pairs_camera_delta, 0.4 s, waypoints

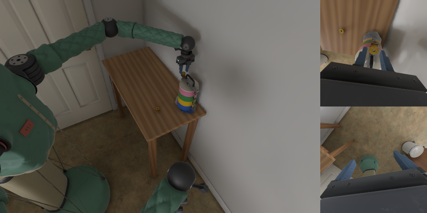R 61 345 755, -2 63 78, 6 78 -63, 110. L 159 -240 1298, -2 63 78, 89 -35 30, 37. Base. Camera 1129, 2 -63 -78

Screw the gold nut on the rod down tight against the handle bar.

R: position x=+0 y=+0 z=+0 | L: position x=-1 y=+11 z=+15 rotation rx=+0.5 ry=-18.4 rz=-22.7 | base forward=+0 left=+0 turn_left=+0.0
